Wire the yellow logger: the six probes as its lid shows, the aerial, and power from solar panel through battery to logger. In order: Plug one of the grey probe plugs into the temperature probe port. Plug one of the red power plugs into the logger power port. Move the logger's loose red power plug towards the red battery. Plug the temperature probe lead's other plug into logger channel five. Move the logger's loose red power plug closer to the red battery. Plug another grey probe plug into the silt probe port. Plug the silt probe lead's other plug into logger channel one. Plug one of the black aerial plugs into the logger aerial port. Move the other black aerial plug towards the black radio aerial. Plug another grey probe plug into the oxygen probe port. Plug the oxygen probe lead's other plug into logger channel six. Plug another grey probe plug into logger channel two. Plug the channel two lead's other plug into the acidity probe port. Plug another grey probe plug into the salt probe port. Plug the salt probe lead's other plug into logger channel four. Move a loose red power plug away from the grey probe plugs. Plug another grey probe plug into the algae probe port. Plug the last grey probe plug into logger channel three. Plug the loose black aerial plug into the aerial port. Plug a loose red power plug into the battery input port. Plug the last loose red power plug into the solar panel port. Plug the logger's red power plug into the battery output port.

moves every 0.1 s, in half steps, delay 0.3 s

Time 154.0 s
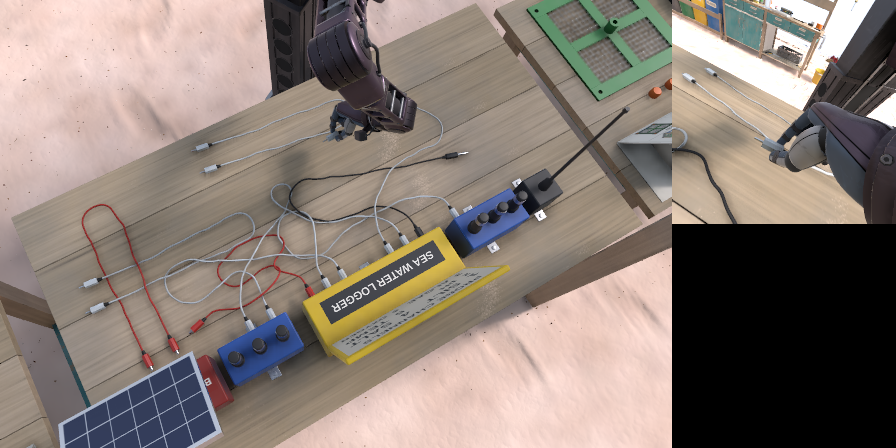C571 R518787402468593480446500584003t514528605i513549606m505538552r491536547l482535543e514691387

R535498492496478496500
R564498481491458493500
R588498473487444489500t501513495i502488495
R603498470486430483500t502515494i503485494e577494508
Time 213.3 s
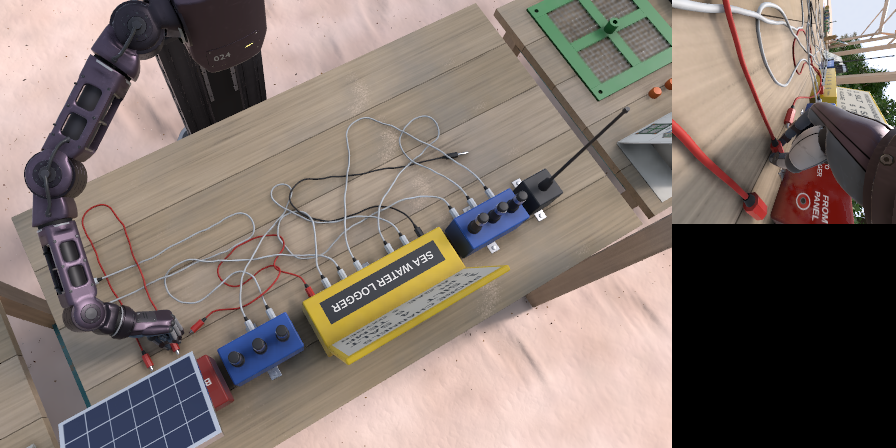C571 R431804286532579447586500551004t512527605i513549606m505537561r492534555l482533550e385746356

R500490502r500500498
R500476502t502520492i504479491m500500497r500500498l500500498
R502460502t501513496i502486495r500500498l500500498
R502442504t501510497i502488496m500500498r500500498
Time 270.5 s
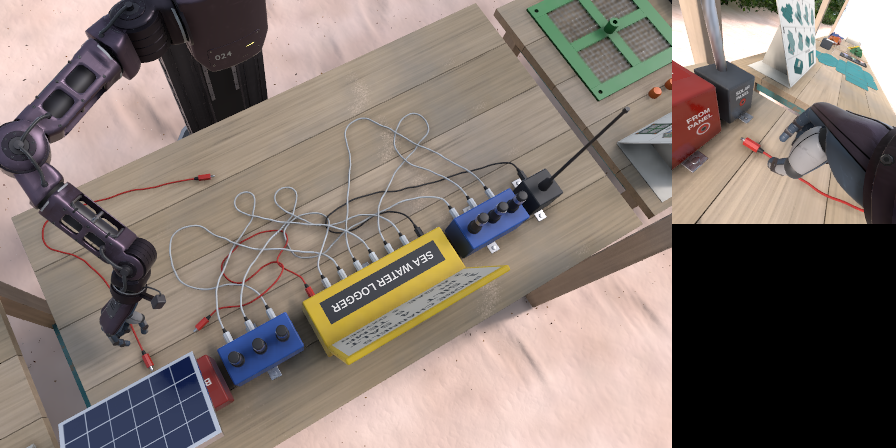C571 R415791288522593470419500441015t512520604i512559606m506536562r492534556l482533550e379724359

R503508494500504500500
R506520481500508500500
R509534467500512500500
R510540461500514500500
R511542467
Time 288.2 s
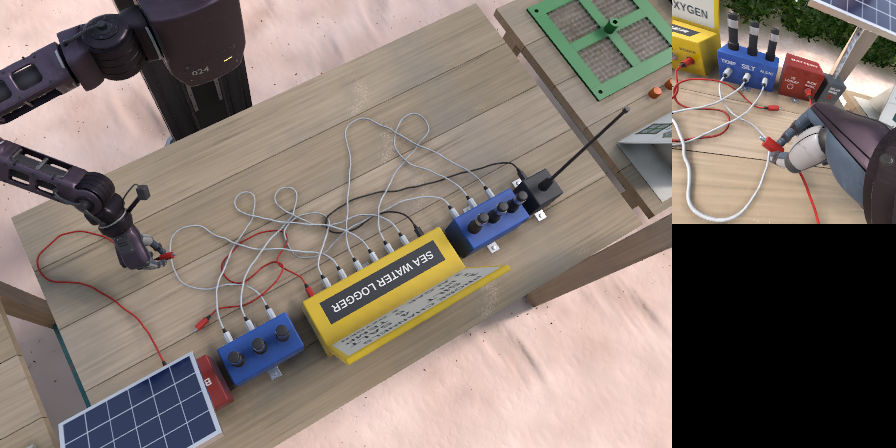C571 R426787329538592507518500402003t513527605i513548605m506537553r491536547l482535542e344731375

hold
hold
R497498488502510502500
R489500469508522501500
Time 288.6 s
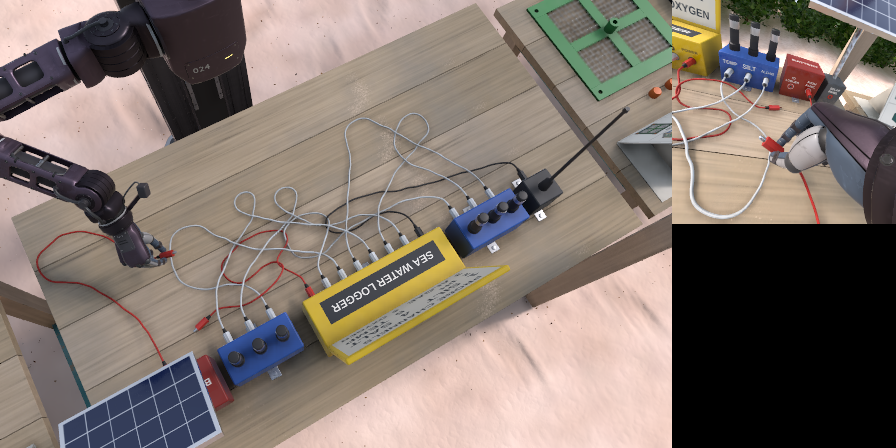C571 R426787329538592507518500402003t513527605i513548605m506537553r491536547l482535542e344731376

R478500442514540501500
R470498421520556500500
R464496403524568498500
R461498395526574495500t501514495i502487495
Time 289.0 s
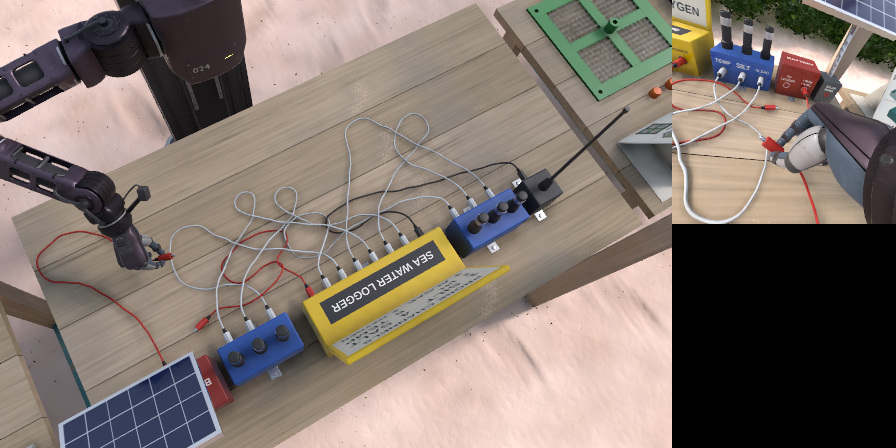C571 R425787326538592506512502401003t513527605i513548605m506537553r491536547l482535542e345730374

R461500395523574494500t502516494i503485494
R462502399521570492500t502519493i503483492
R462502401519568490500t502520492i504480491
R462504405517566488500t503522491i504478490e554488452
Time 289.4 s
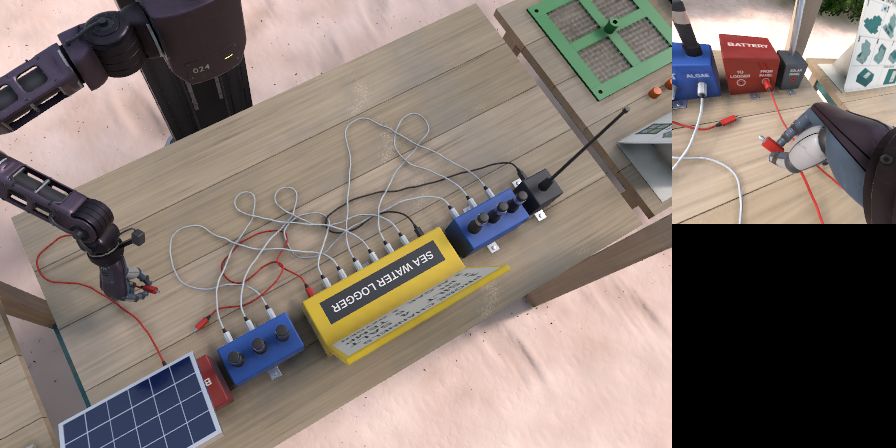C571 R418787309542591504471518406003t513527605i513548605m506537553r491536547l482535542e351728366

R469506411515560486500t503523490i505477489e554488456
R474508420511552487500
R487516435507538491500
R497522452504522496500
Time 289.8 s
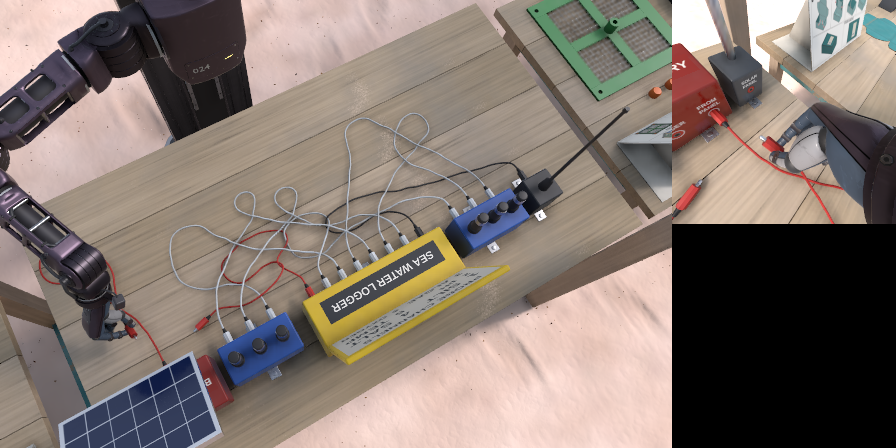C571 R411787289549587496435533432002t514528604i513548605m506537553r491536547l482535542e360726356

R509526465500510498500
R512526475t502519493i504480491
R512522483t501512496i503487495m500501499
R507514489t501510497i502489496
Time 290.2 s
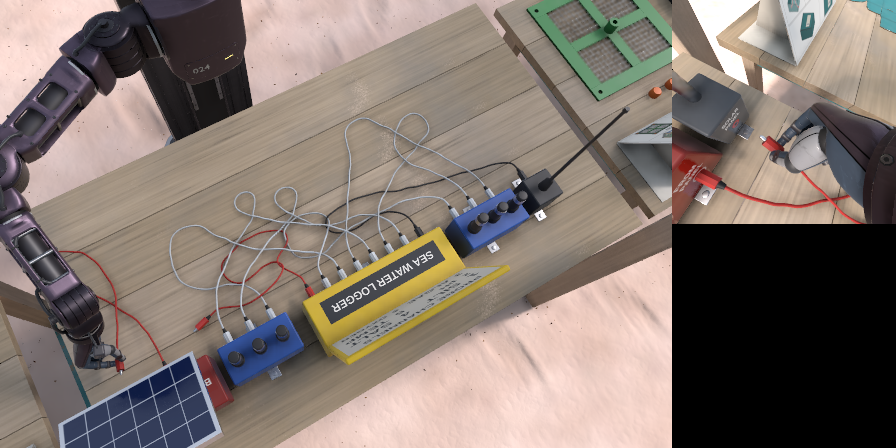C571 R408790275552584488422542455002t514528604i513548605m506537553r491536547l482535542e371726349

R504506496
hold
hold
hold
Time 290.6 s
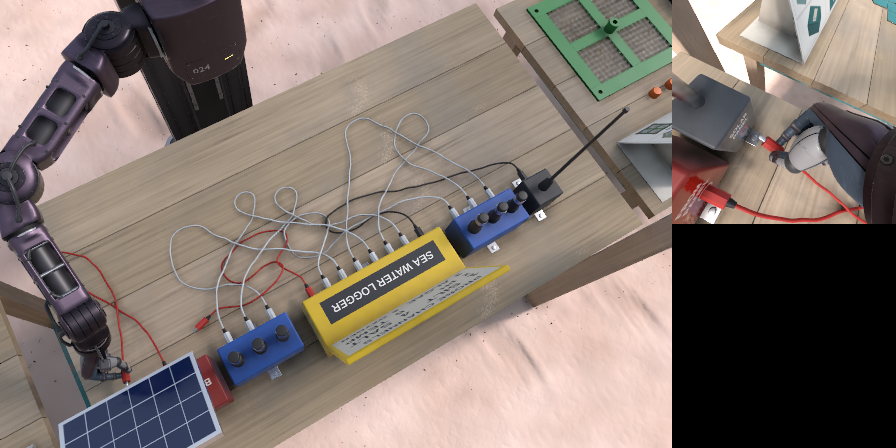C571 R410795270553584487421542455003t514527604i514549606m506538552r491536547l482535542e376729346

hold
hold
R501496506
hold
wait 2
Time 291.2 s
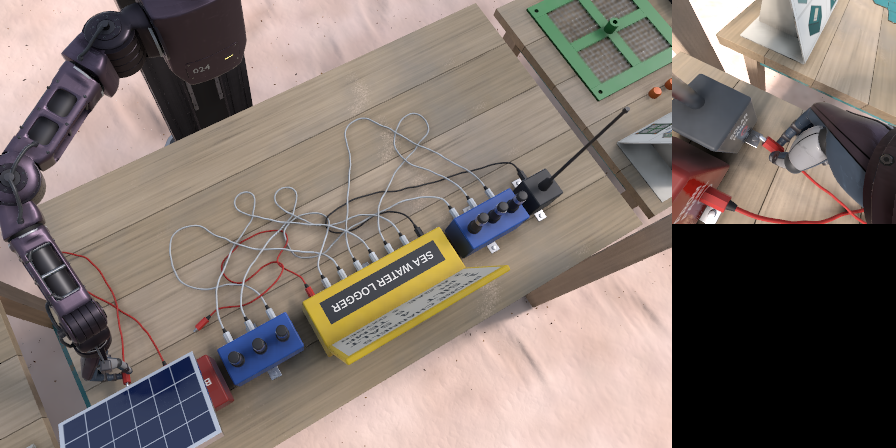C571 R409795270553584486421542455004t514527604i514549605m506538552r491536547l482535542e376729346

R507508485511496507500
R513514471519490510500
R519514470517490508500
R514506482
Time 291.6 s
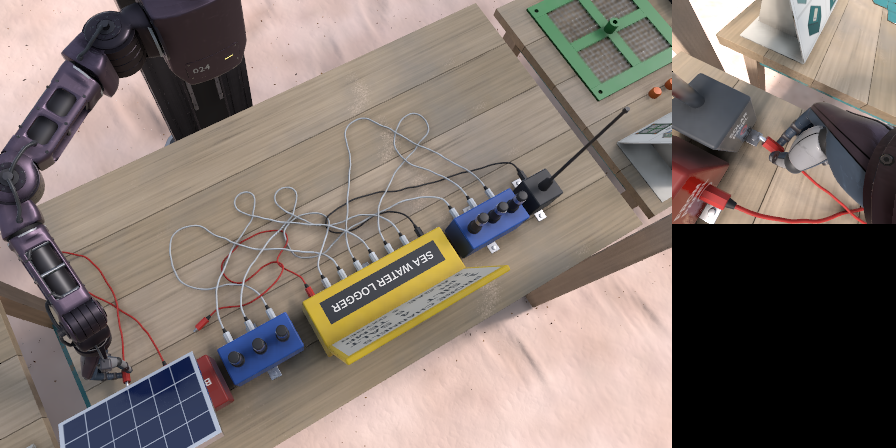C571 R409795270552584487421542455004t514527604i514549605m506538552r491536547l482535542e376729346

R507500491
R505496493
R505494493
R504494496
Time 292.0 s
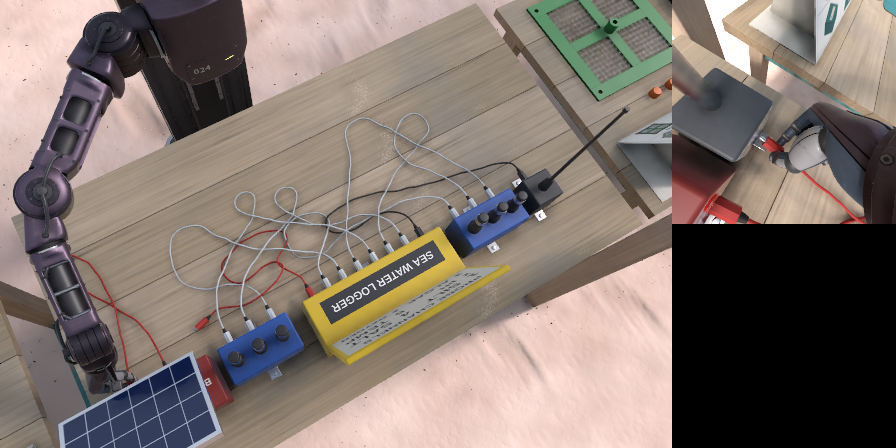C571 R412798265549587497421543455004t514527604i514549605m506538552r491536547l482535542e388732341

R502492498
R500492498t502514496i502487495
R500492498t503516495i503484494
R500492498t503518493i503482492
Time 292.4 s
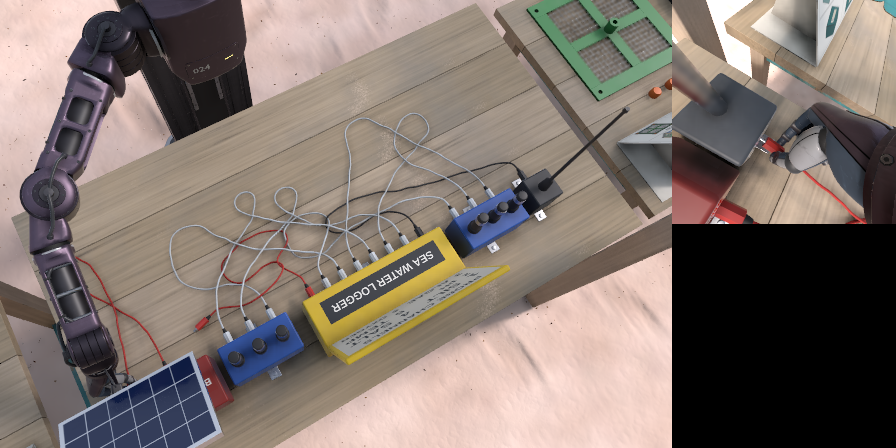C571 R412797264549587497421543455004t513527604i513549605m506538552r491536547l482535542e391733340

R500494500498500500500t504520492i504480491
R502494502t504521491i502477488
R504496504t504521491i500475487
Rt505519493i504480491
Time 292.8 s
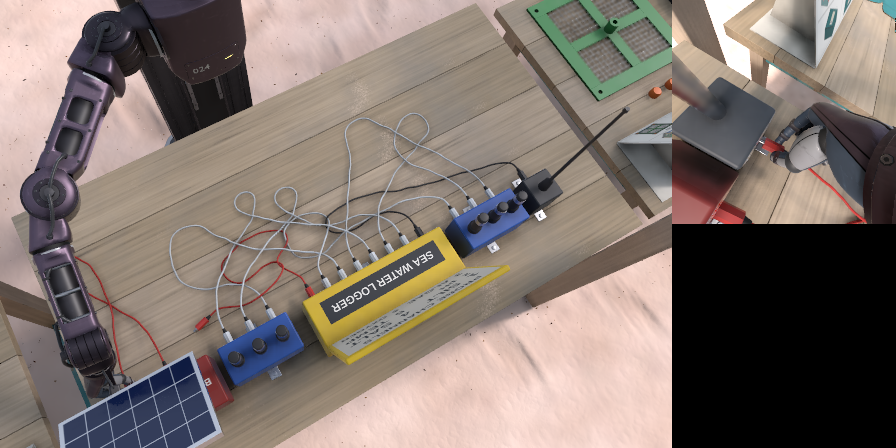C571 R412796264549587497421542456002t513529604i518549606m506538552r491536547l482535542e391732340

Rt504513496i502487495
Rt504510497i502490496
hold
R502496502t504516495i503485494
R508496497t504518494i503483493
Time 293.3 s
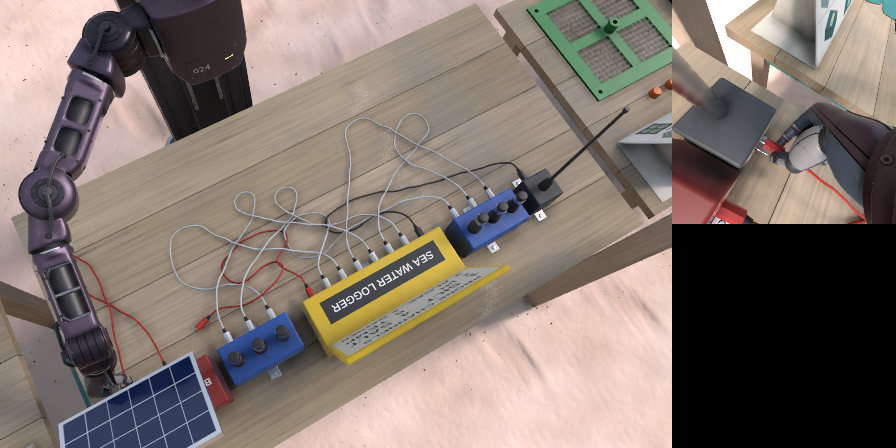C571 R412796264549587497421542455003t513527604i513548605m506538552r491536547l482535542e390732340

R513494493i503482493
R519496488t505521491i503478489
R522494484t506524489i504474486
R526494483t507528486i506472484
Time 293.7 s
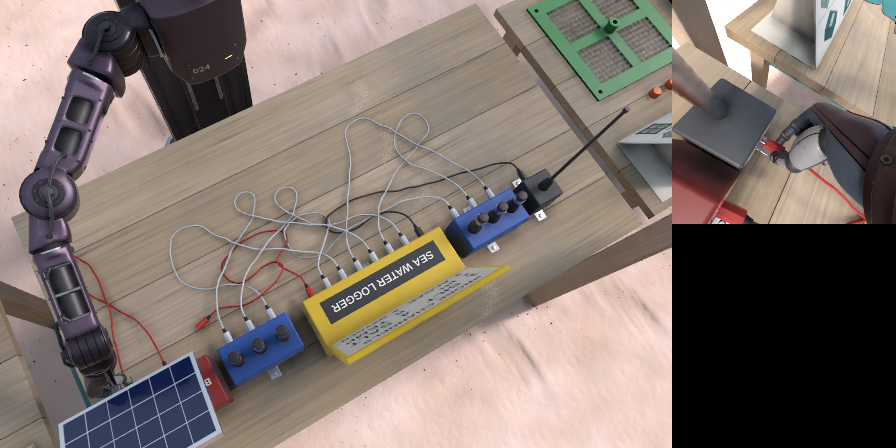C571 R412796264549587497421542455003t513528604i516549606m506538552r491536547l482535542e391732340

R526492483t506531484i507469481
R525492487t507534481i508466478
Rt508535480i508465477
hold
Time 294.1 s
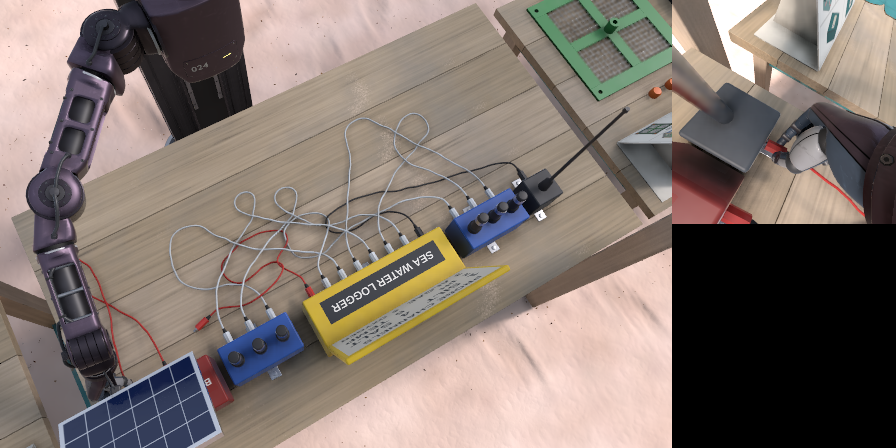C571 R413796262550586494422542454002t510529604i513548605m506538552r491536547l482535542e394734340

hold
R524486498
R528484497
hold
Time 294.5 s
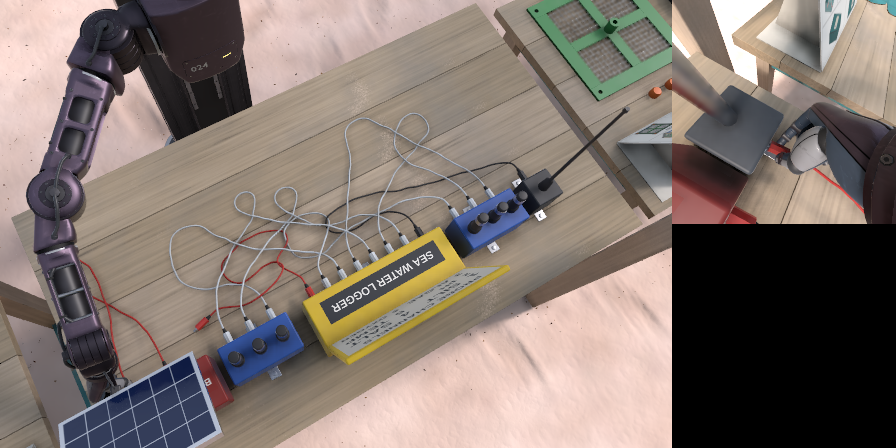C571 R413796261551586492422542453001t506530603i513548605m506538552r491536547l482535542e394734340

R528482495
hold
hold
R514490499506500503500
R500496504502500502500t509527487i506472484
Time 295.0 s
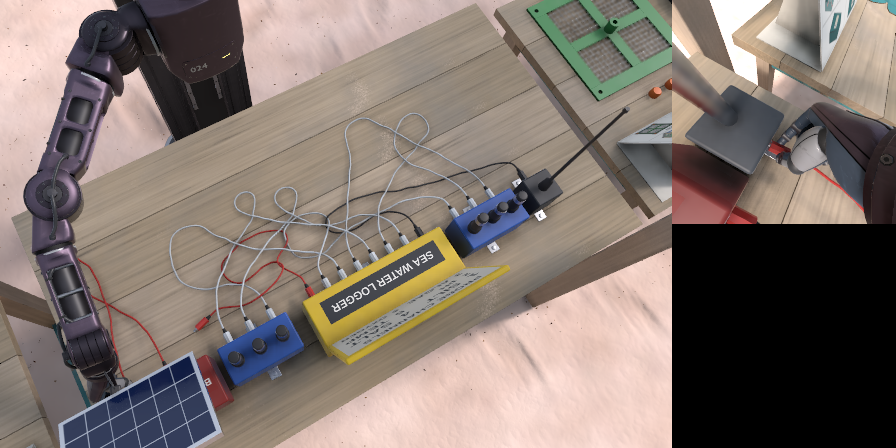C571 R414796261551585492422542453001t505530603i513549605m506538552r491536547l482535542e393734340

R499500506502500502500t504509497i502489496
Rt500498501i500500499
Rt500496500i500502500
Rt500495500i500504500
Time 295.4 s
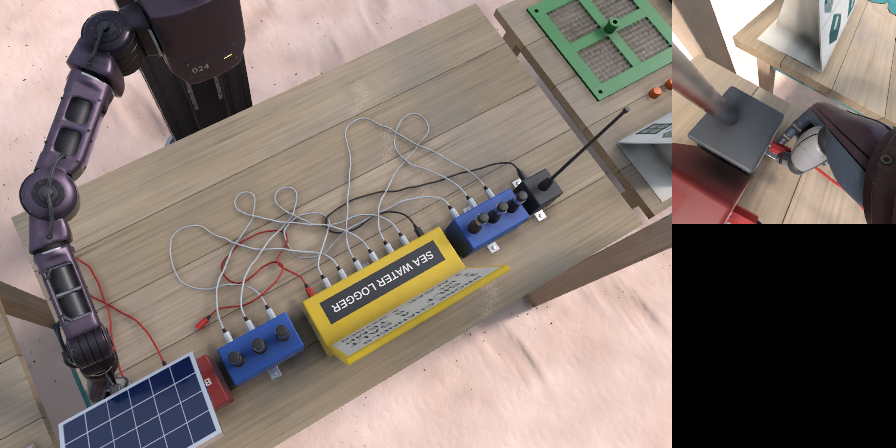C571 R414796261552585491423542453001t505531603i513550606m506538552r491536547l482535542e391733340

Rt504493501i499506500m500499504r500499503l501498502
R500498504t506494501m500498506l500498504
Rt506497501i500502500m500497505r500499506l500499503
Rm499500505r500499503l500500505
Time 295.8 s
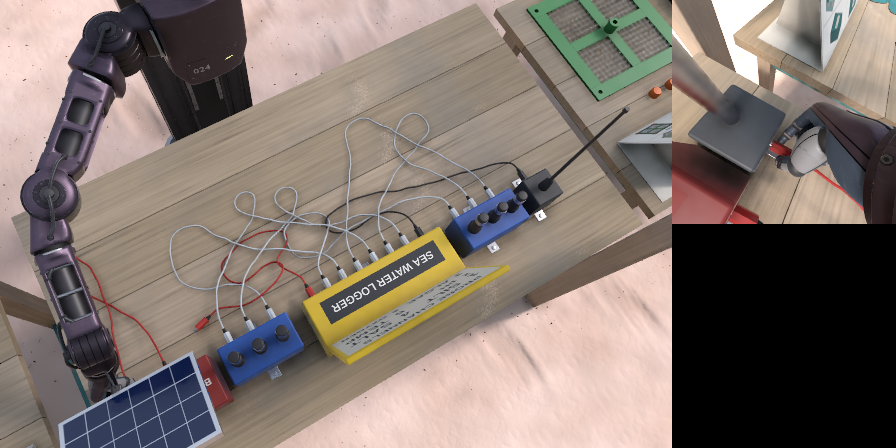C571 R414796261552585492423542453007t505526603i513553606m506538552r491536547l482535542e391733340

Rt502500501r500500502
Rm500501503r500500502
Rm500500502
Rm500500502r500500502l500500501
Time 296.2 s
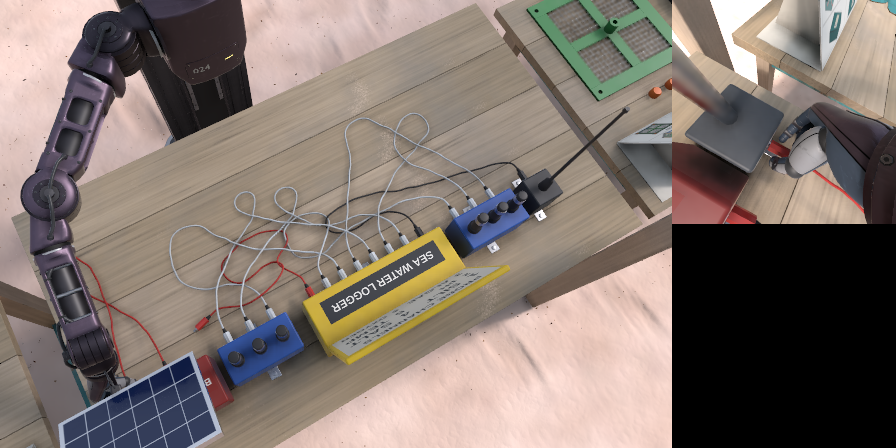C571 R414796261551585492422542453012t511522604i513557606m505536559r491534552l482533547e391733340

hold
R499498506t501501500r500500501
R493498515r500500501
R488496523l501500500e465484512
R487496527
R490498523
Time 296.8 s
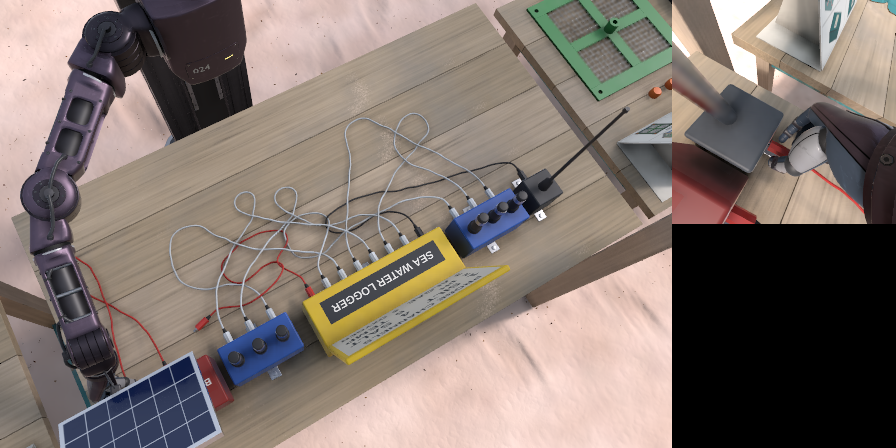C571 R414796261551586492422542453012t512522605i513557606m505537562r491534554l482533550e391733340

hold
R501498506
hold
Rt500506500i500494500
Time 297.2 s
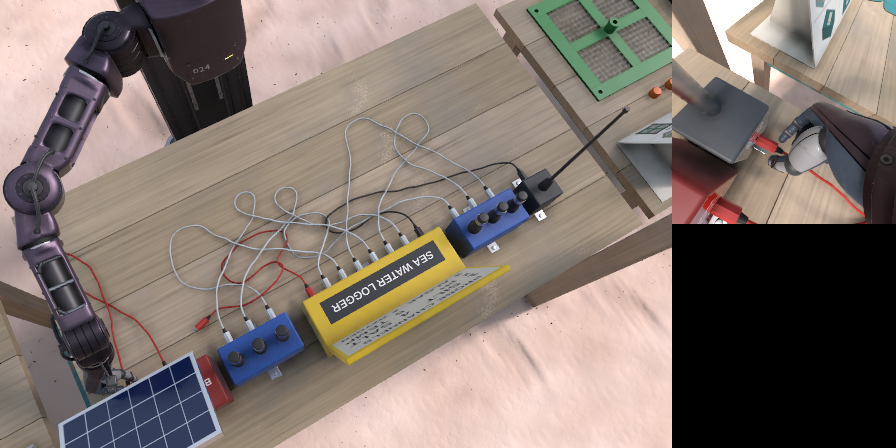C571 R411796266551586492422542453012t513522605i513557606m505537562r491534555l482533550e384731342

hold
Rt500506500i500494500
Rt500506500i501494500
Rt500506500i501494500
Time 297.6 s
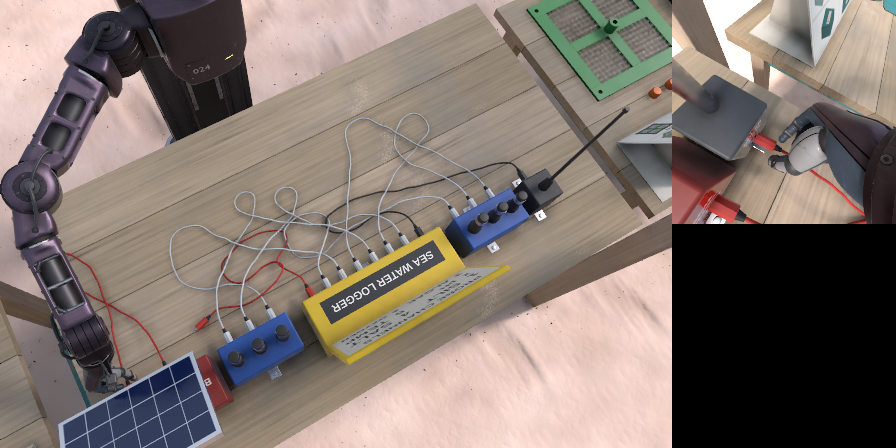C571 R411796266551586492422542453010t513523605i513556606m505537562r491534555l482533550e384730343

Rt500506500i501494500
Rt500503499i500497499
Rt501511496i502489496m500500499r500500499
Rt502519491i504480490m500500497r500500498l500500498
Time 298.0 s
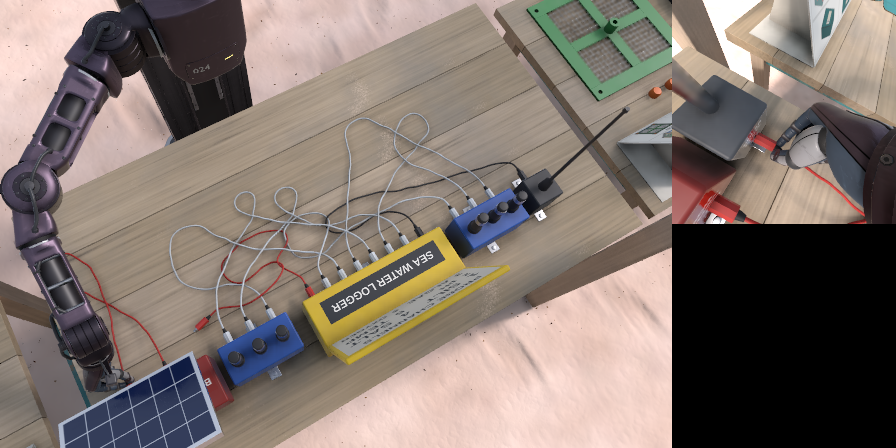C571 R411796266551586492422542453000t513531605i514549606m505537562r491534555l482533550e384730343

Rt502523491i504478490
Rt501517495i502486494m500500497r500500498
Rt501511497i502491497m500500497r500500498l501500498
Rr500500498
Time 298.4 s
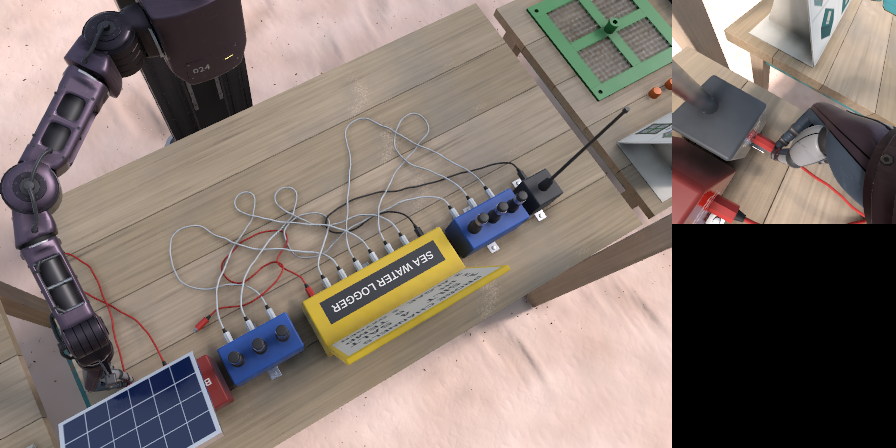C571 R411796266551586492422542453000t513531605i514545606m505537561r491534554l482533549e384730343

Rm500500498r500500498l500500498
Rr500501498
Ri501489496l500501499
R504498502
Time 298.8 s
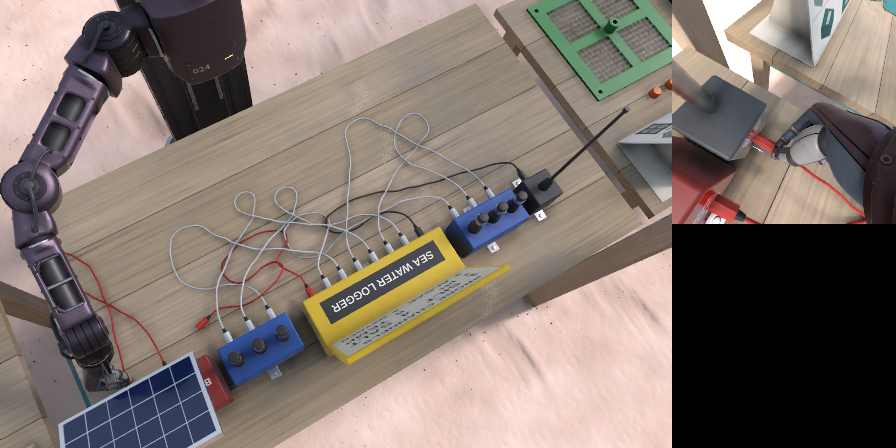C571 R411796266551586492422542453000t513532605i514546606m505537557r492534552l482533547e384730343

R508496503
R514494499
R519492492
R523492486
R524492483
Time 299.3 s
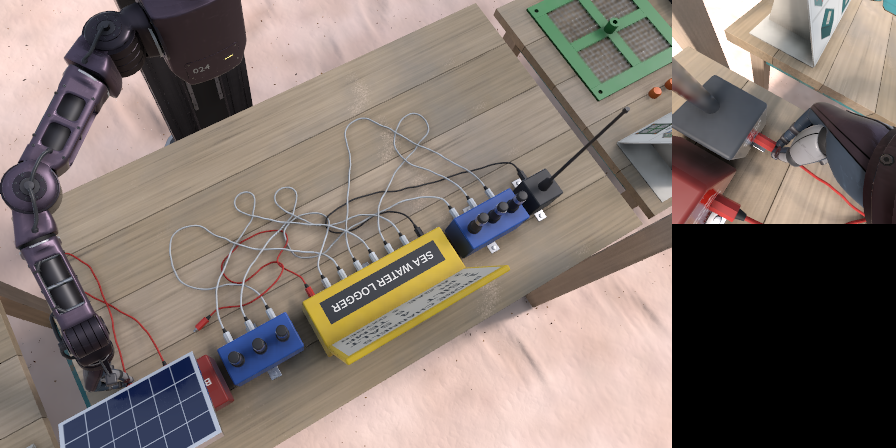C571 R411796266551586492422542453000t512533605i513546606m505537556r492535550l482534545e384730343

R525494485m500500501r500500501
R523496488l500499501
hold
Rm500500501
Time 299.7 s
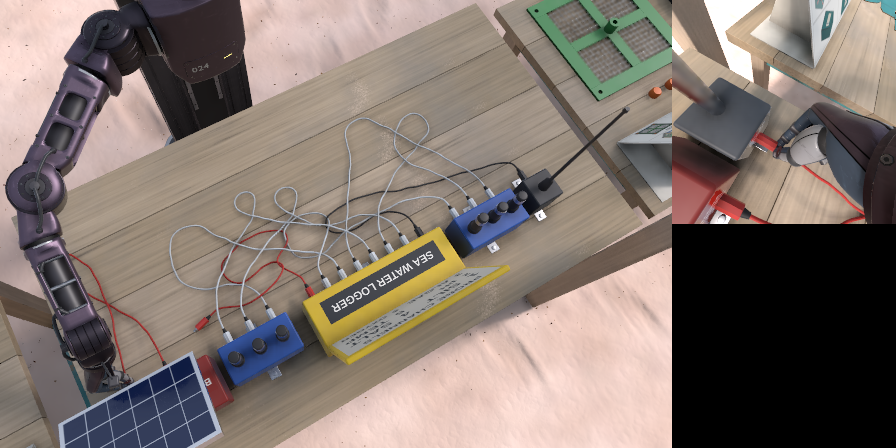C571 R412795265550586493422542454000t511535604i513549607m505537556r492535550l482534545e387731341

Rr500499501
R515498492t502506498i502488496m500500501l501500501
R504498502498500500500t502497500i501496498m500500502r500500502
R498498504t502488501i500505499r500500503l500500502
R500498504500500500500t501485501i500508499m500500502r500500504l500500502
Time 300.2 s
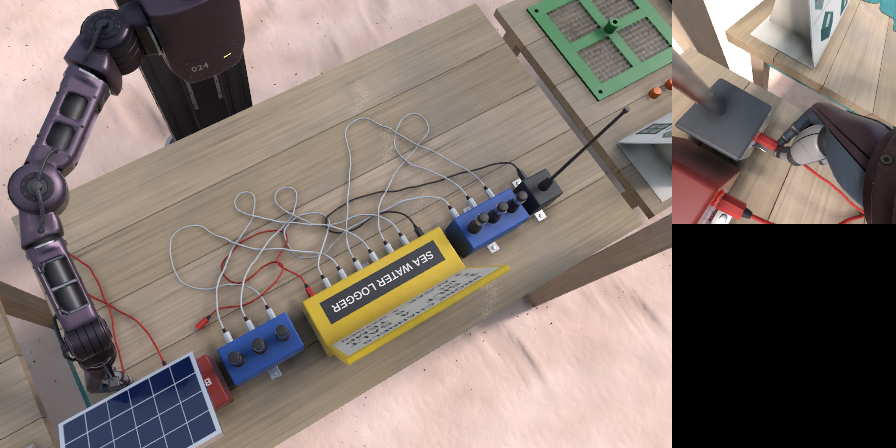C571 R412795265550586493421542455000t511536604i513550607m505537558r492534551l482533546e387731341

R501490506t501486500i500509499m500500502r500499502
R497480508t500493500i500508499m500500502r500500501l500500501
R492462519500498500500l500500501
R489446529500494502500i500501500m500500501
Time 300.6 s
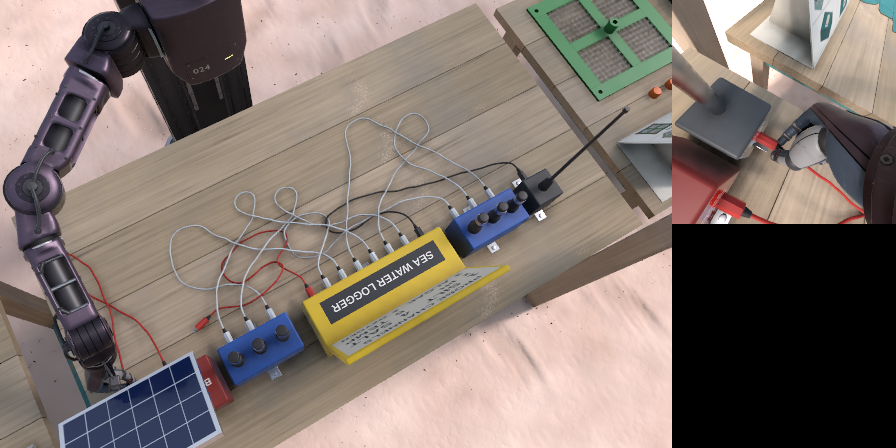C571 R412795266550586493421541454006t513527605i513553606m505537560r492534554l482533548e385730342

R496442539505480508500i500498501
R510454541510460515500i500498500e481472510
R532474537513436525500e506478499
R548490533511418533500e525480489
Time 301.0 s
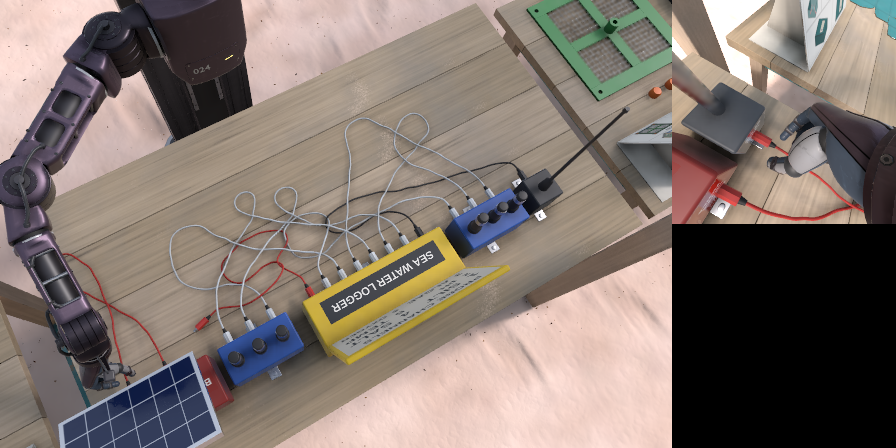C571 R411789268550587493422541453016t513520605i513561605m505537562r492534555l482533550e380727344

R560502532510408539500
R564502534504406542500
R564504536500406542500
R562504538494408541500
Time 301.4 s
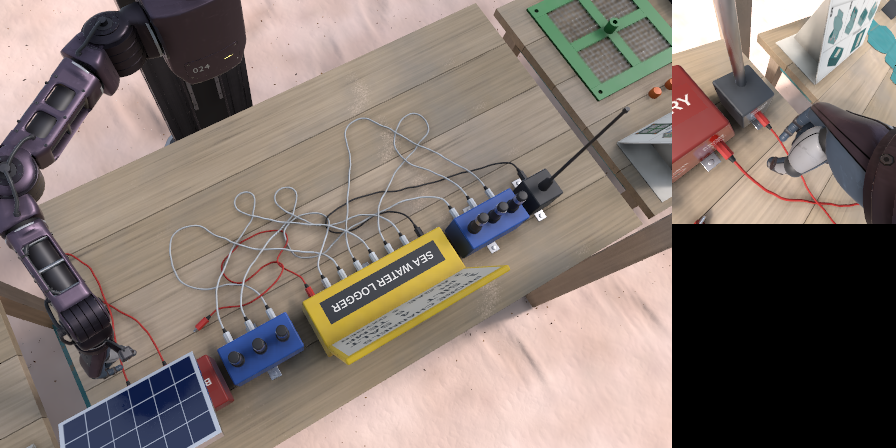C571 R416783277530594519443533425015t513520605i513559605m505537562r492534555l482533550e381721344

R560504540488408541500
R561504542482410538500e508484499
R559506544476412537500e506486499
R559506544473414533500e498490502
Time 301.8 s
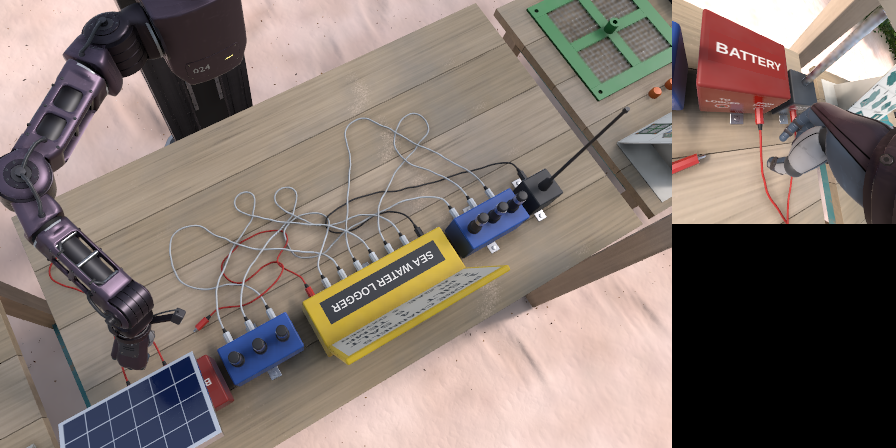C571 R425784283493597525485524404015t513520605i513559605m505537562r492534555l482533550e385720342

R557508545469416527500e492500503
R555508545466416521500e482520504
R546514542468426517500e473526507
R536522535471440511500
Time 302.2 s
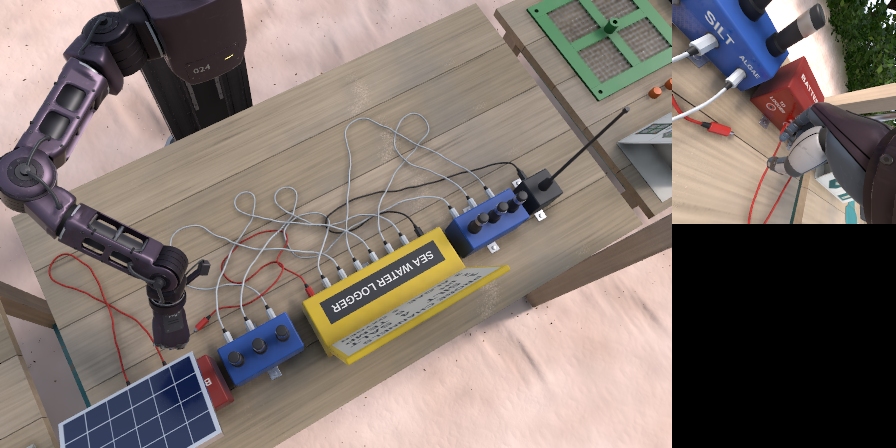C571 R436785290461592495539512409015t513520605i513559605m505537562r492534555l482533550e387718342

R524530524480460506500
R513526511490480501500
R504520504496494500500
R500510502
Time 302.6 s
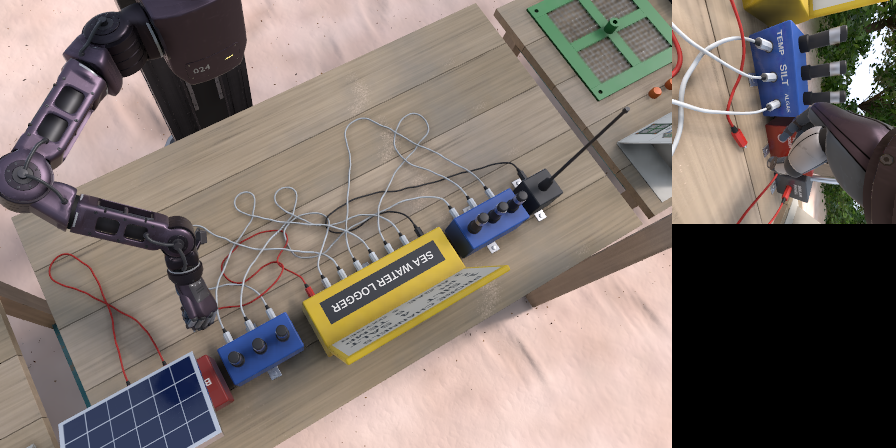C571 R445788296462581456578502437015t513520605i513559605m505537562r492534555l482533550e384722343

R500502502500500500500
hold
hold
R500508502t500502499i500501500
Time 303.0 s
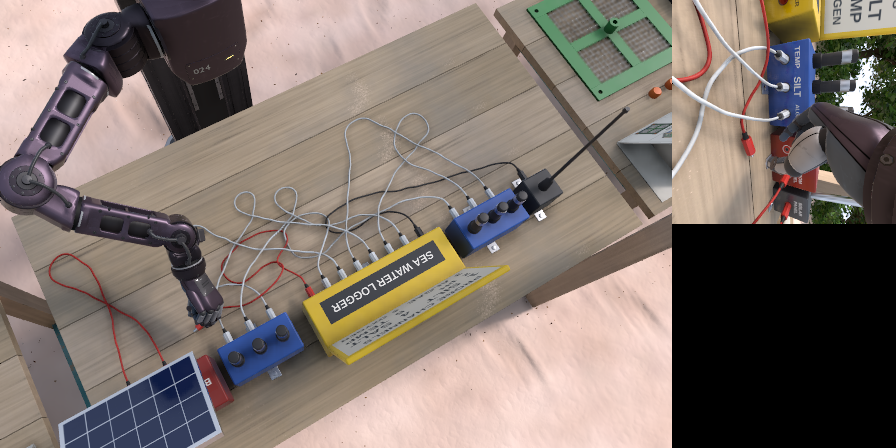C571 R447792297466579449583500445015t513520605i513559605m505537562r492534555l482533550e383725343

R500520502t500507498i500496499
R500536502t500501500i500499500
R500544502t500507499i500494499
R500544502t501513497i502487497m500500497r500500497l500500498
R502536502t500497501i500501501m500500501r500499500l501500500
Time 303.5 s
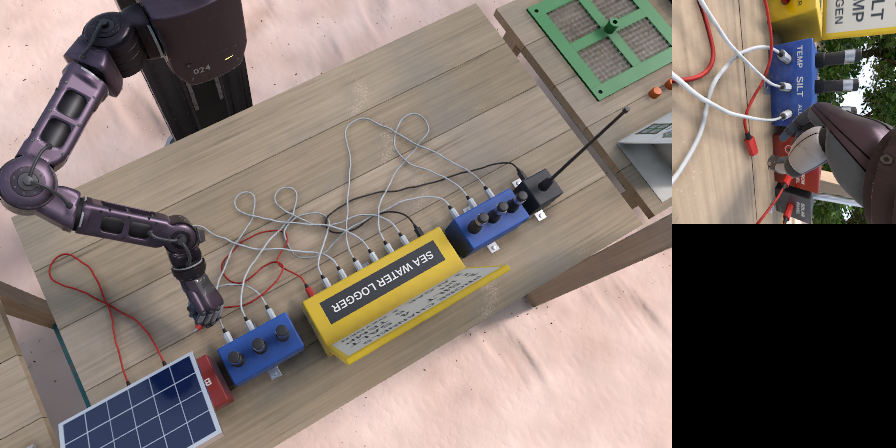C571 R447794297466579449583500445013t513522604i513559605m505537562r492534555l482533550e384726343

R502524502t500493501m500500501r500500501
R500516502t499498502i499502502
R500508502l500500501
R500506502i500494500
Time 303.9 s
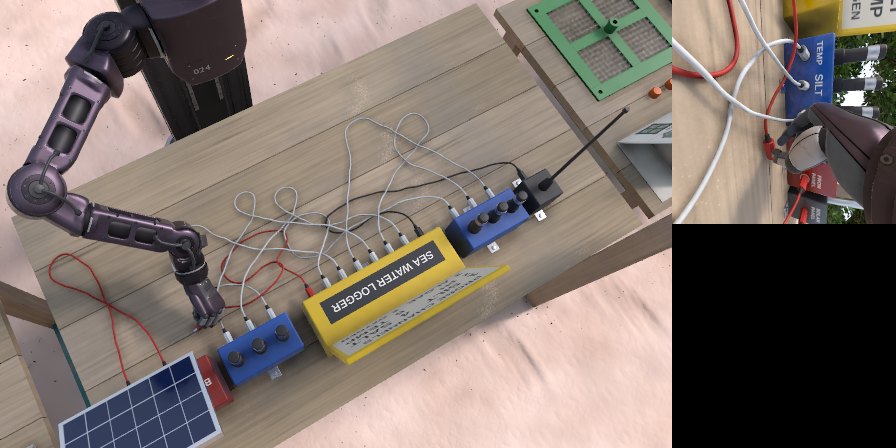C571 R447802297466579449583500444000t513531603i514550603m505537560r492534554l482533549e385731342

Rt500506500i500494500
Rt500503499i500497499
Rt501512496i502488496m500500499r500500499l500500499
Rt503521492i504479492m500500497r500500497l500500498
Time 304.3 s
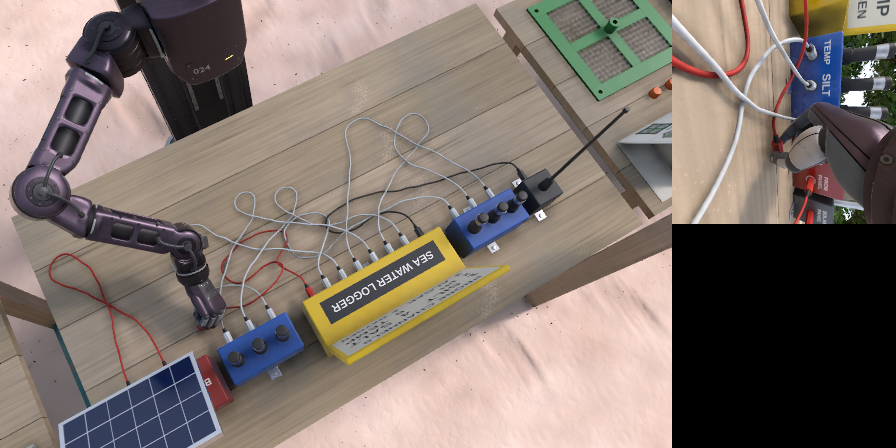C571 R447804297466579449583500445004t512528605i513553606m505537562r492534556l482533550e386732342

Rt503527489i505475489
Rt503526489m500500497l501500498
R496500500m500500497r500500498l501500498
R492500499t502518493i503482493r500500498e494496503
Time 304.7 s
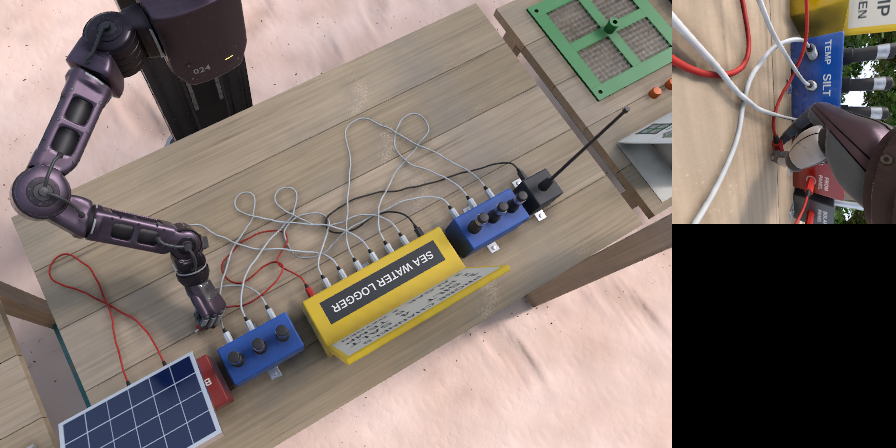C571 R447804297466579449583500445002t512529604i513551606m505537561r492534555l482533549e386732342

R484498498t502512496i502487496m500500497r500500498l500500498e490490503
R478498496r500500498l500500498e484494506
R476494496m500500498r500500498e471502511
R476484496t502514496i503485495m500500498r500500498l500500498e467500513
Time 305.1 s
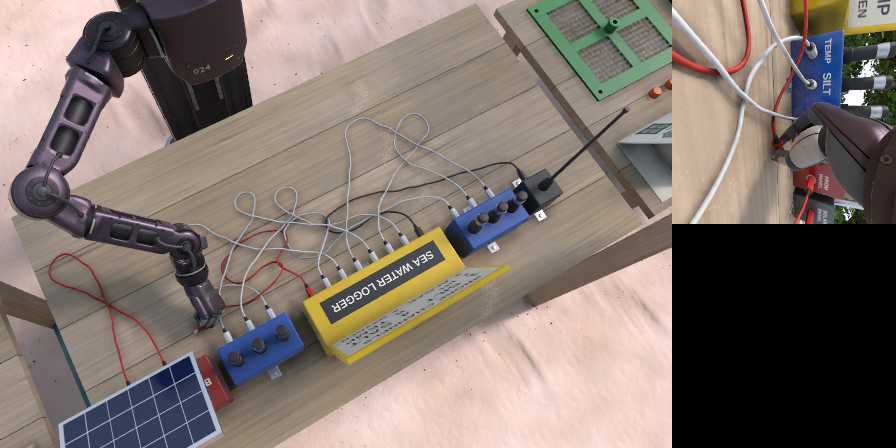C571 R446804297466579449583500445001t512530605i513551606m505537558r492534552l483533547e385732342

R482462498t501513496i502487495m500500498r500500498e467488513
R486438497500500500500m500500498r500501498l500501499e463478516
R485420493502492504500t502513496m500501498l500501499
R477420486505480510500
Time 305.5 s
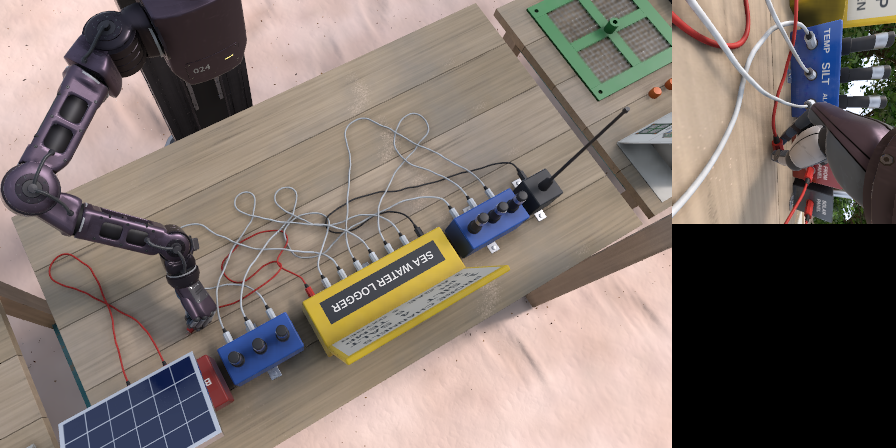C571 R441803296466579449583500445002t512530605i513551606m505537555r492534550l482533545e381731344

R459432476510458519500
R444450467513442527500t502515495i503485495r499501499l500501499e449468533
R450466467508434523500t502518493i503482493e461476528
R465480475504434516500t502520492i504480492
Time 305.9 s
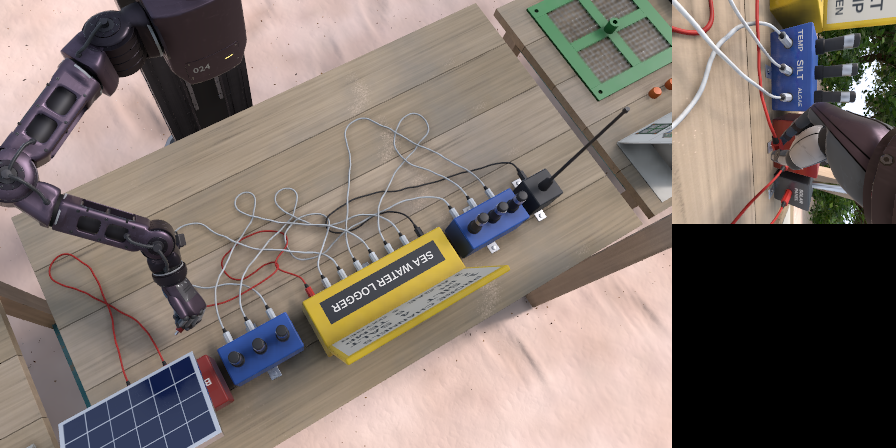C571 R437788294467579448588505452002t512530605i513551606m506538553r492535548l482534543e371723348

R485490487501436508500t502522490i504477490r500501500e485494512
R508498501502436496500t502524489i505475488e485520510
R531506513502434484500t501521491i504477490e488550503
R544514516504438476500t502523490i505475489
